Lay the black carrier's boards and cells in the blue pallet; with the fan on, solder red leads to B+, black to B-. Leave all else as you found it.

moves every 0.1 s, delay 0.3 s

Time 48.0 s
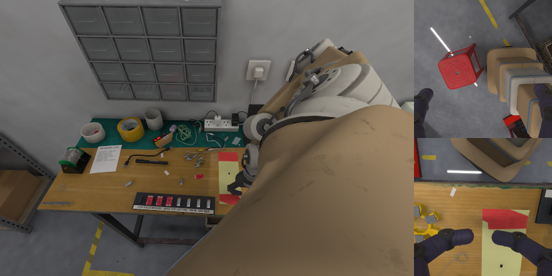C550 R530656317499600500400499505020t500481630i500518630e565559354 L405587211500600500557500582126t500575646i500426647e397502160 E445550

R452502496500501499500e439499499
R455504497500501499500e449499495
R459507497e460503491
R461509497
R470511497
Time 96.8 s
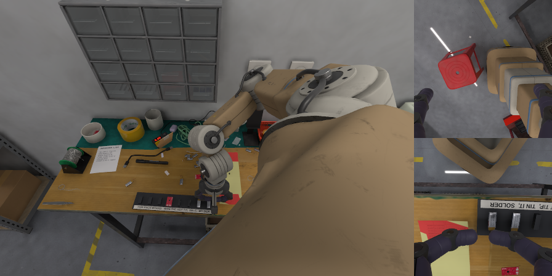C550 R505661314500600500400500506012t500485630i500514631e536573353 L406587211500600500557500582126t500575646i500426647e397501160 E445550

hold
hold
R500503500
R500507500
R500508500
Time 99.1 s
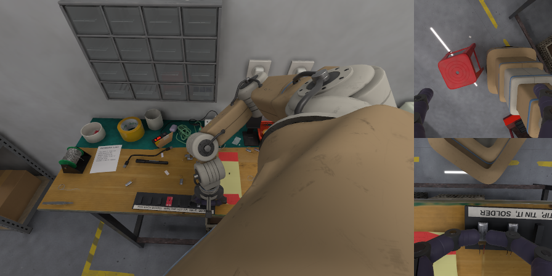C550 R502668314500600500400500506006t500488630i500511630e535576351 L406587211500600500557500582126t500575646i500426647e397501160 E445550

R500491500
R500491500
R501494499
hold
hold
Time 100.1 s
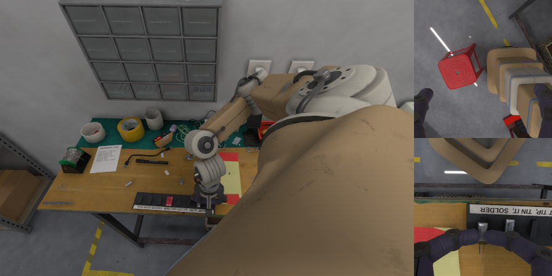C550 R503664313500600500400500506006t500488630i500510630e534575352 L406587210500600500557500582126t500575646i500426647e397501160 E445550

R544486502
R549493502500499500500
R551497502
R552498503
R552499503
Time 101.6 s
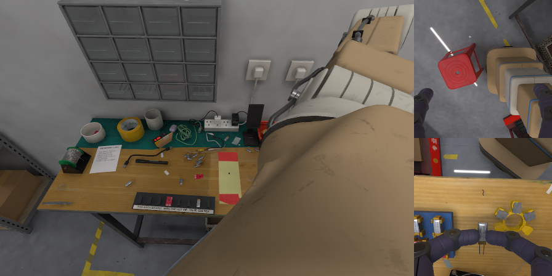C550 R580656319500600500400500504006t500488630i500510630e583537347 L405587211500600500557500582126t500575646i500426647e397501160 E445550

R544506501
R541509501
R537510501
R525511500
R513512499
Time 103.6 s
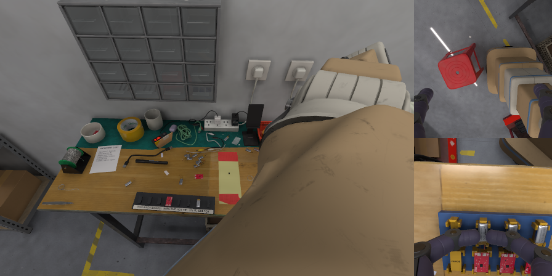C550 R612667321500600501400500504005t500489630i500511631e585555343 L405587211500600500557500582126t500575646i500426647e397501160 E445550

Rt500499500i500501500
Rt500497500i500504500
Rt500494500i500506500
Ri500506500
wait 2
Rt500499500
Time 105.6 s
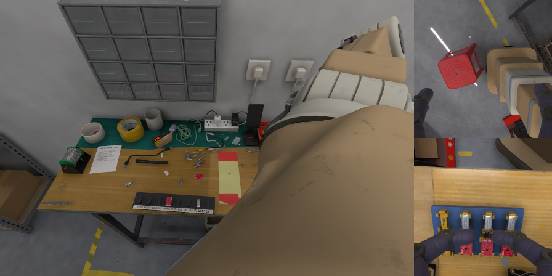C550 R602657320500600501400500504019t500482630i500517631e584543346 L405587211500600500557500582126t500575646i500426647e396501160 E445550

R445499497
R445499497499501500500
R444499497
R446499497
R446499496
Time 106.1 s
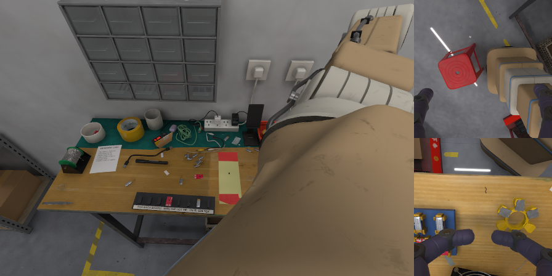C550 R573656319500600501400500504019t500482630i500517631e583538348 L405587211500600500557500582126t500575646i500426647e397501160 E445550

R447499496499500500500
R446499497
R447499498
R446500498
R446500497e435532506
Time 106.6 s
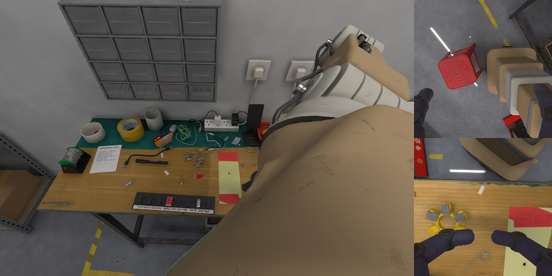C550 R542656318499600500400499505019t500482630i500517631e576551351 L405587211500600500557500582126t500575646i500426647e397501160 E445550

R447499497501501499500e431516506
R448499497e432503505
R447500497e434495502
R447500498500500499500e438490497
R447500498e446490493
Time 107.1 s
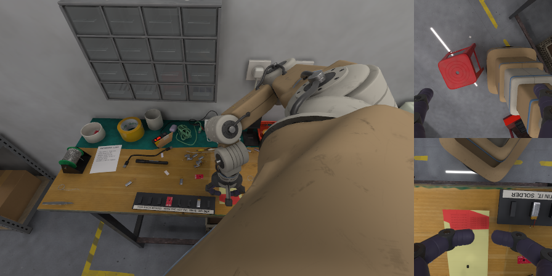C550 R512656317499600500400499506019t500482630i500517631e546569355 L406587211500600500557500582126t500575646i500426647e397501160 E445550

R451503498e457496489
R454506498e464501486
R458508498
R462511498
R475514498
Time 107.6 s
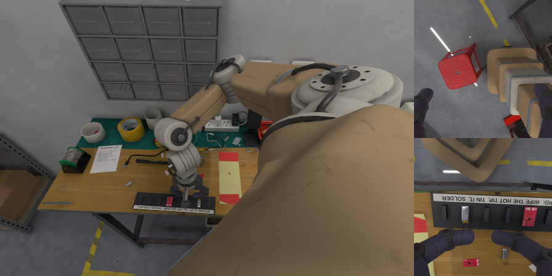C550 R484657316500600500400500506019t500482630i500517631e516566352 L406587210500600500557500582126t500575646i500426647e398501160 E445550

R489514499
R497508500
hold
hold
hold
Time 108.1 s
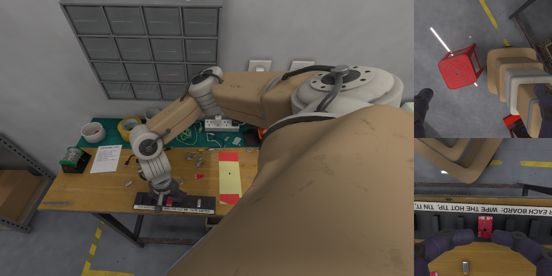C550 R467664316501600500400501506019t500482630i500517631e504569344 L406587210500600500557500582126t500575646i500426647e398501160 E445550

hold
hold
R502499500
hold
hold
hold
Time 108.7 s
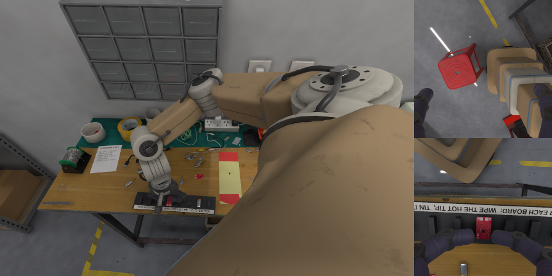C550 R467665316500600500400500506019t500482630i500517631e504570344 L406587210500600500557500582126t500575646i500426647e398501160 E445550

R501503500500501500500
R500507501
R500509500
R500508500
R501504500500500501500
hold
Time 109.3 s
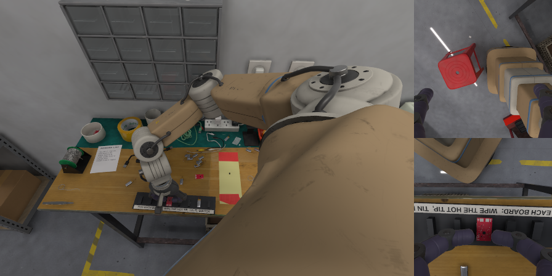C550 R467667316500600500400500507019t500482630i500517631e504571344 L406587210500600500557500582126t500575646i500426647e398501160 E445550

hold
hold
Rt500505500i500494499
hold
hold
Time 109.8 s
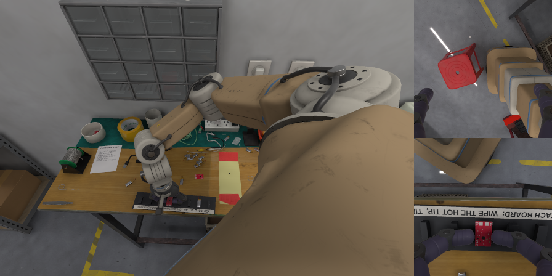C550 R467669316500600500400500507019t500482630i500517631e505572343 L406587210500600500557500582126t500575646i500426647e398501159 E445550

Rt500500499i500499499
Rt500501498i500496497
hold
Rt500502499i500496498
hold
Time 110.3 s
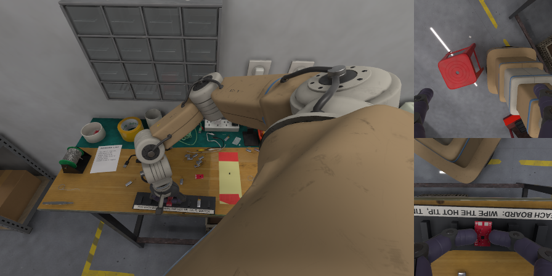C550 R467669316500600500400500507013t500485630i500514631e505572343 L406587210500600500557500582126t500575646i500426647e398501160 E445550

hold
hold
R501497500
R501494500
R501492500
R501490500
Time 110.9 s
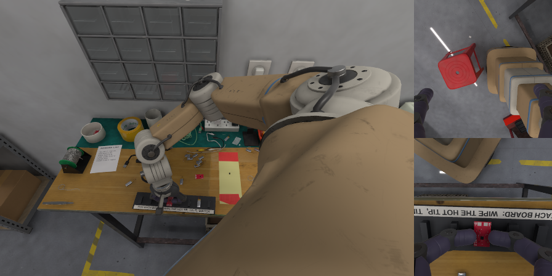C550 R467669316500600500400500507013t500484630i500514630e505572343 L406587210500600500557500582126t500575646i500426647e398501160 E445550

R501491500
hold
hold
hold
R509491499
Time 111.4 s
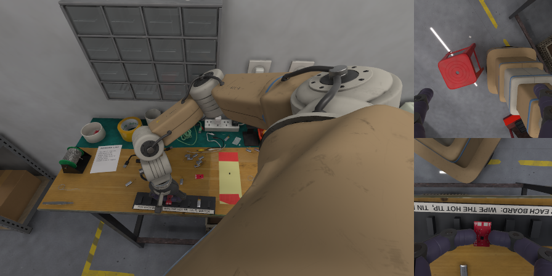C550 R467666316499600500400499507013t500484630i500514630e505570344 L406587210500600500557500582126t500575646i500426647e398501160 E445550

R518483499
R528480500
R536481500e521489516
R544486501
R551491501
R554496501
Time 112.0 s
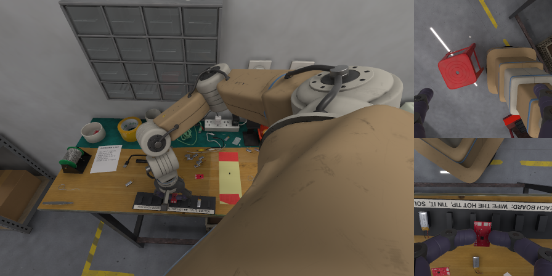C550 R474660316499600500400499507013t500484630i500514630e510568348 L406587210500600500557500582126t500575646i500426647e398501159 E445550

R555498501
R555499501500499499500t500503499i500497500
R555499501
R555499501
R554500501
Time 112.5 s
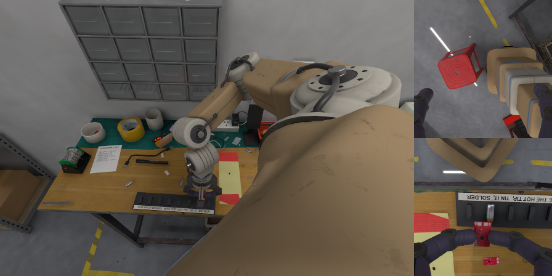C550 R500656316499600500400499507013t500484630i500514630e529566356 L406587210500600500557500582126t500575646i500426647e397501159 E445550

R554500501
R554499500499499500500
R555499501
R554499501
R554498501
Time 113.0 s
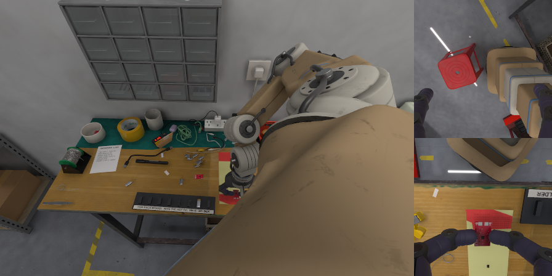C550 R529656317500600500400500506013t500485630i500514631e559560356 L406587210500600500557500582126t500575646i500426647e397501159 E445550

R553498502501499501500i500496498
R552499502
R554499502
R554498502500499501500
R554498501
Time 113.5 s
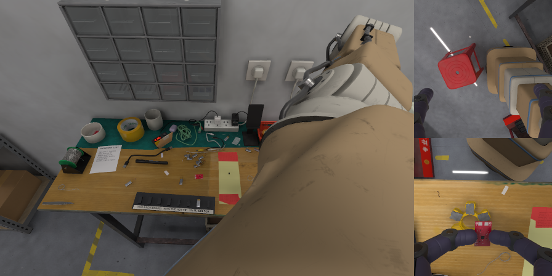C550 R558656318501600500400501505013t500485630i500514631e582542349 L405587211500600500557500582126t500575646i500426647e397502160 E445550

R553499501
R552500502
R549502505501499500500
R545504509
R541506514
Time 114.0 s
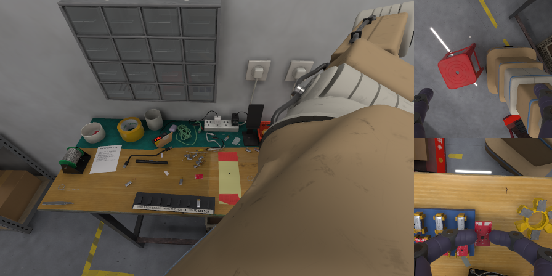C550 R587656319500600499400500504013t500485630i500514631e585537346 L405587211500600500557500582126t500575646i500426647e397502160 E445550

R539508518e501519497
R535509519e504519494
R533510518e506520491
R522512513
R512512506
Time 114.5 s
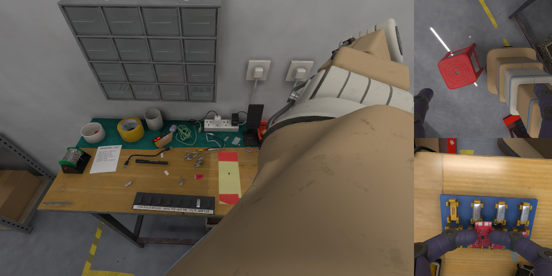C550 R611659326499600500400499503013t500485630i500514631e584546346 L405587211500600500557500582126t500575646i500426647e396502160 E445550

R504507502
hold
hold
Ri500495497
hold
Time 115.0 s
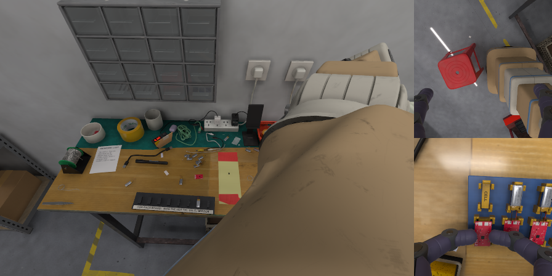C550 R621666332499600500400499503013t500485630i500514631e586555342 L405587211500600500557500582126t500575646i500426647e396502160 E445550

hold
hold
hold
hold
R498501499
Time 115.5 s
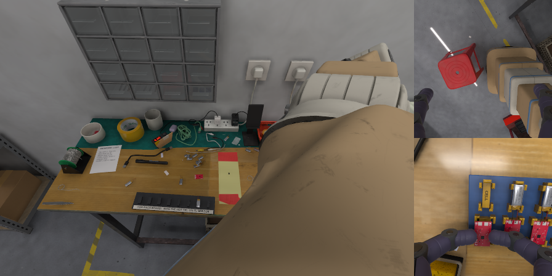C550 R621666332500600500400500503013t500485630i500514631e586555342 L405587211500600500557500582126t500575646i500426647e396502160 E445550

R497503499501501501500
R498504499
R500504499501500500500
hold
hold
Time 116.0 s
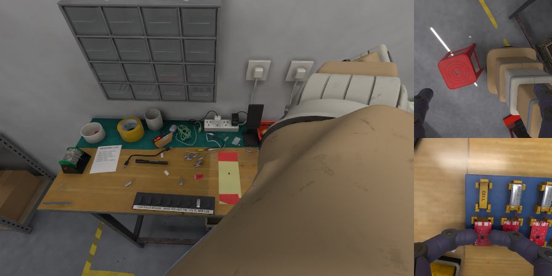C550 R621667332499600501400499504013t500485630i500514631e586555342 L405587211500600500557500582126t500575646i500426647e396502160 E445550

hold
Rt500501499i500498499
Rt500500501i500499500
Rt500498500i500502500
Rt500497500i500504500
Rt500497500
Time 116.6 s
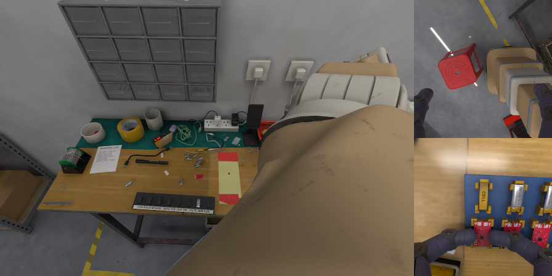C550 R621668332499600501400499504013t500484630i500514630e587556341 L405587211500600500557500582126t500575646i500426647e396502160 E445550

hold
hold
hold
hold
hold
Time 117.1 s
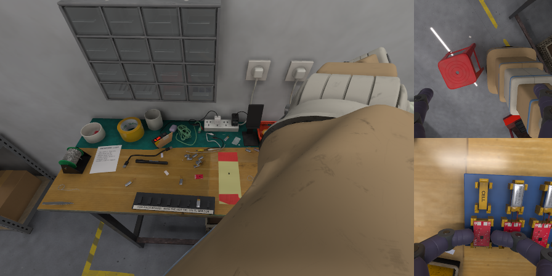C550 R621668333499600501400499504019t500481630i500517630e586557341 L405587211500600500557500582126t500575646i500426647e396502160 E445550

R500494498
R500484498
R495479495
R488479489
R477483481
R466487474
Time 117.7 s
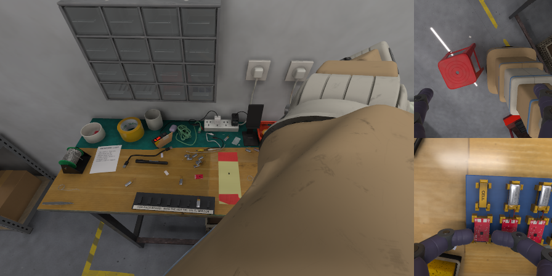C550 R620664332500600502400500504020t500481630i500517630e586554342 L405587211500600500557500582126t500575646i500426647e396502160 E445550

R458490473
R453493479
R450495486
R446498492499501501500
R446499495
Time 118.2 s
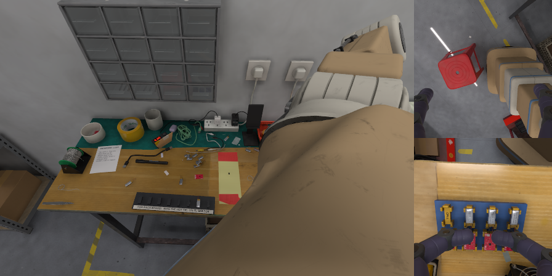C550 R604657321500600502400500504020t500481630i500517630e585544346 L405587211500600500557500582126t500575646i500426647e396502160 E445550

R446499496
R447499496499501500500
R445499496
R446499496
R445499496
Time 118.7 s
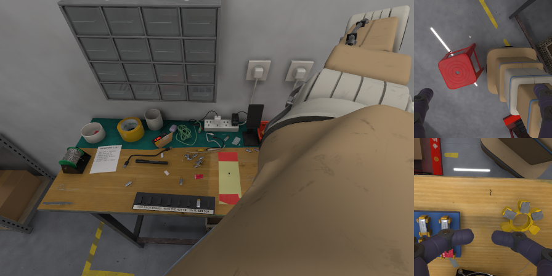C550 R575656318500600501400500505020t500481630i500517630e583539348 L405587211500600500557500582126t500575646i500426647e397501160 E445550

R446499496499501500500
R447499496
R447499496
R448499497500501499500e449548508
R448500498
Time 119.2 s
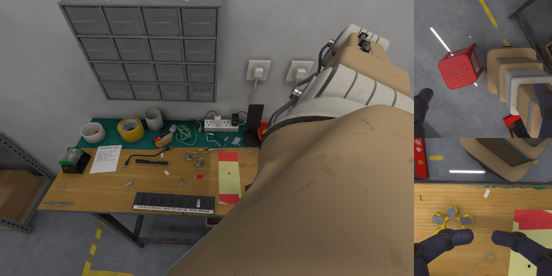C550 R545656316499600500400499506020t500481630i500517630e579548350 L405587211500600500557500582126t500575646i500426647e397501160 E445550

R447500497e433533505
R450502496e433519503
R455505496e438505503
R458507496e445499500
R460509497e453499496
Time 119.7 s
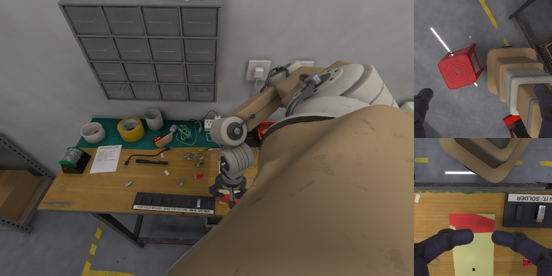C550 R515656315499600499400499507020t500481630i500517630e553570353 L406587211500600500557500582126t500575646i500426647e397501160 E445550

R469512498e467502494
R483514499e484506493
R493511499
R499504499
hold
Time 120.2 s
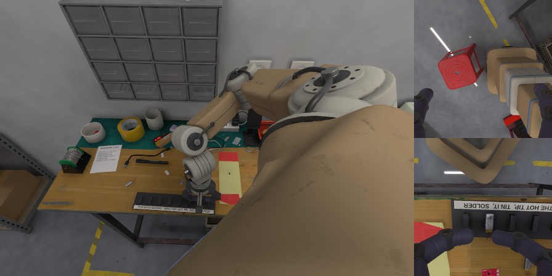C550 R494663314500600500400500507020t500481630i500517630e526572352 L406587210500600500557500582126t500575646i500426647e398501160 E445550

hold
R501503500t500502500
R500507500501500500500t500504499i500497499
R500509499t500504500i500497500
R500508499500499500500t500502499i500497499
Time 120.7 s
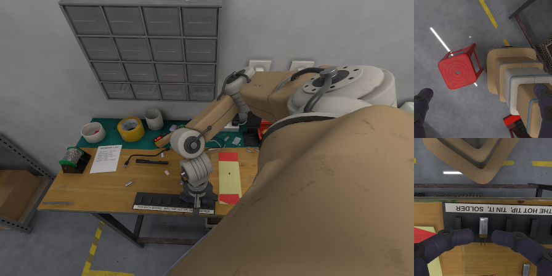C550 R494664314500600500400500507020t500481630i500517630e526573352 L406587210500600500557500582126t500575646i500426647e397501160 E445550

R500504500t500502499i500497499
Rt500499500i500499500
Rt500501499i500497499
Rt500499500i500500501
Rt500504501i500496501
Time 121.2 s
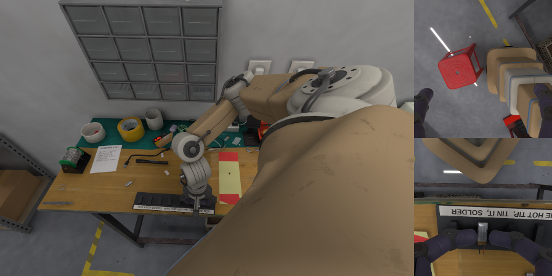C550 R493668314500600500400500506012t500485629i500514629e525575350 L406587210500600500557500582126t500575646i500426647e397501160 E445550

R501499499
Rt500504501i500496501
Rt500504500i500495500
Rt500500499i500498499
Rt500501498i500496497
hold
Rt500503499i500495498
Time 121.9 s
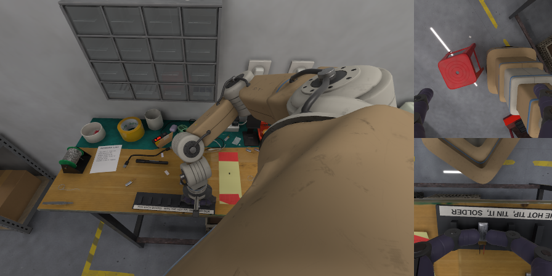C550 R493668314500600500400500506006t500488631i500511631e525575350 L406587210500600500557500582126t500575646i500426647e397501160 E445550

Ri500496498
hold
R501499500
R501496500
R501493500
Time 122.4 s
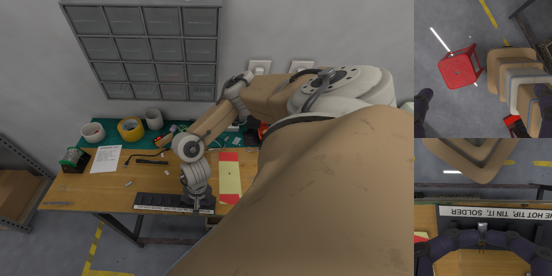C550 R493668314500600500400500506005t500488630i500510631e525575350 L406587210500600500557500582126t500575646i500426647e397501160 E445550

R500491499
R500491500
R500494500
R501497500
hold
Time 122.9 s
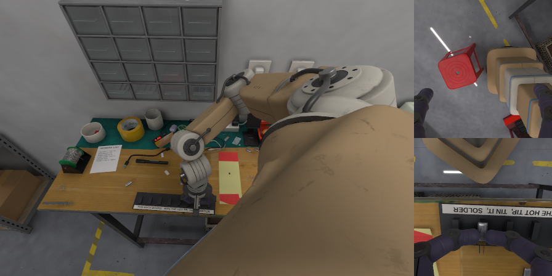C550 R493665314500600500400500506005t500488630i500510631e525574351 L406587210500600500557500582126t500575646i500426647e397501160 E445550

R501499499
R502498499
R510491499
R519484499
R529481500e516486510
R538482500e521482512
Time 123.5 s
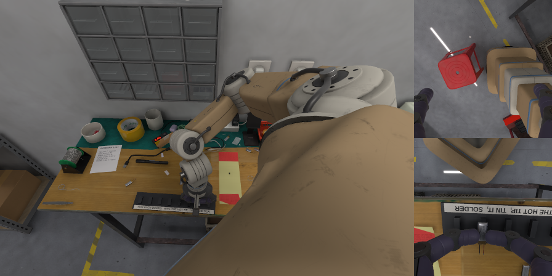C550 R494664314500600500400500506005t500488630i500510631e525573351 L406587210500600500557500582126t500575646i500426647e397501160 E445550

R545487501
R551493502
R555497502
R557499502
R557499502500499500500
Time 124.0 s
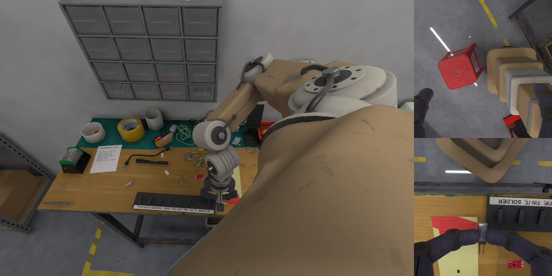C550 R513656314500600500400500506005t500488630i500510631e537567356 L406587210500600500557500582126t500575646i500426647e397501159 E445550

R555499502
R555499503
R555499504
R554498504500499501500
R554498503
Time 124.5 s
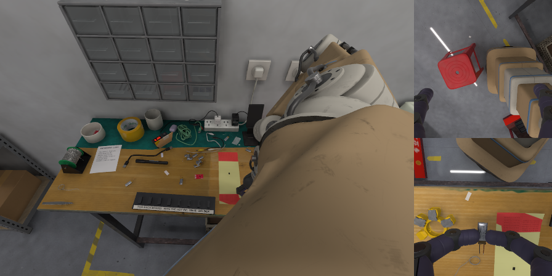C550 R542656315501600500400501506005t500488630i500510631e570555353 L406587211500600500557500582126t500575646i500426647e397501159 E445550

R555499503
R554499503
R554499503
R555499503500499500500
R555500502
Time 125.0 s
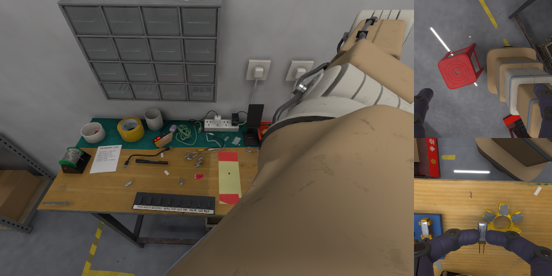C550 R572656318500600500400500505005t500488630i500510631e584539347 L405587211500600500557500582126t500575646i500426647e397501160 E445550

R554501502
R549503502
R546506501e503526495
R542509501501500500500e507527490
R541510500e509528486
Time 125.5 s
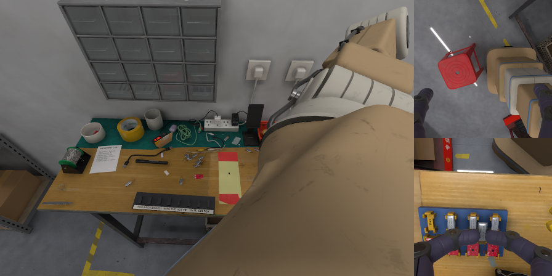C550 R602657320500600499400500504005t500488630i500510631e584540346 L405587211500600500557500582126t500575646i500426647e397501160 E445550

R528512500
R515513499
R505507499
hold
hold
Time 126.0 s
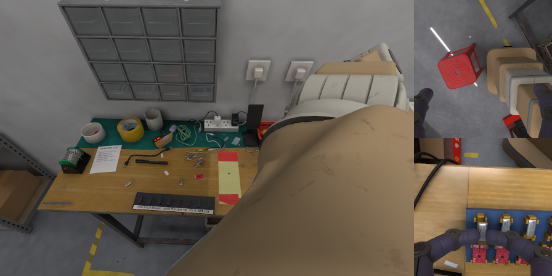C550 R620663321499600499400499504005t500488630i500510631e587555341 L405587211500600500557500582126t500575646i500426647e396502160 E445550

hold
hold
R500502499
R499504500
R499504499
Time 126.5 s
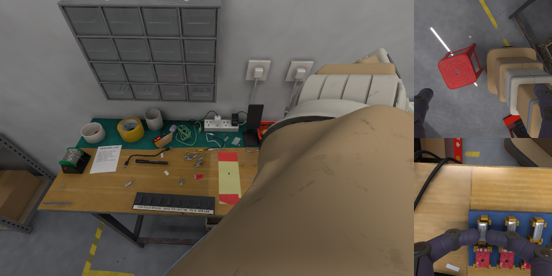C550 R621665321500600500400500504005t500488630i500510631e588557340 L405587211500600500557500582126t500575646i500426647e396502160 E445550

R500503499
R501502499
hold
hold
hold
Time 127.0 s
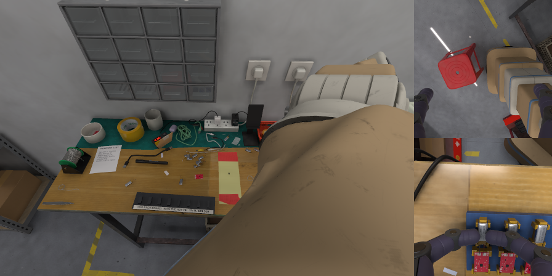C550 R621667321500600500400500504005t500488630i500510631e588558340 L405587211500600500557500582126t500575646i500426647e396502160 E445550

Rt500502499i500497499
Rt500501500i500499500
Rt500498500i500502500
Rt500496500i500504500
Rt500493500i500507500
Rt500495500
hold
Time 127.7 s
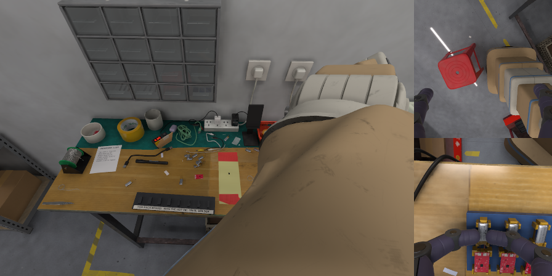C550 R621667321500600500400500504006t500489630i500511631e588558340 L405587211500600500557500582126t500575646i500426647e396502160 E445550

hold
hold
hold
R500496499
R500490499
R500484499
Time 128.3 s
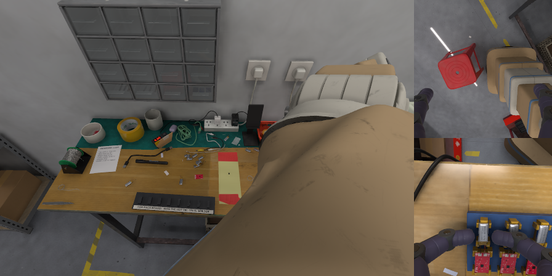C550 R621667321500600500400500504019t500482630i500518631e588558340 L405587211500600500557500582126t500575646i500426647e396502160 E445550

R500479499
R500478499
R500481499
R500486499
R500492499
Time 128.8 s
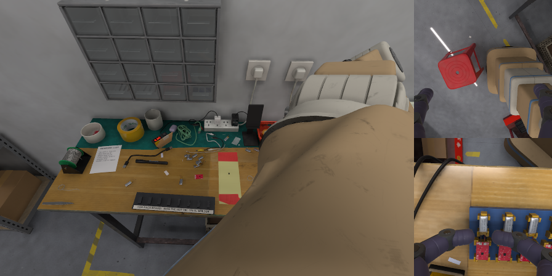C550 R621660321500600500400500504019t500482630i500518631e587554341 L405587211500600500557500582126t500575646i500426647e396502160 E445550

R500497498
hold
hold
hold
hold
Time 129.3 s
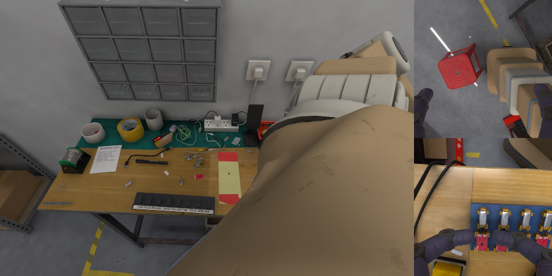C550 R621656321500600500400500504019t500482630i500518631e587550343 L405587211500600500557500582126t500575646i500426647e396502160 E445550

hold
hold
hold
hold
hold
